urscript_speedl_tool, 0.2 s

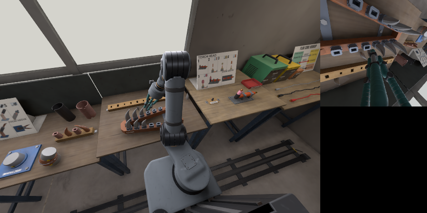R -94 600 509, -45 89 -3, -30 -18 -94, 23. Base. Camera 729, 0 76 65, 100 0 0

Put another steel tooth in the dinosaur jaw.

speedl(in_tool([0.025, 0.000, 0.020, 0.00, 0.00, 0.00]), a=5)
rq_move(255)
set_base([0.000, 0.000, 0.00])
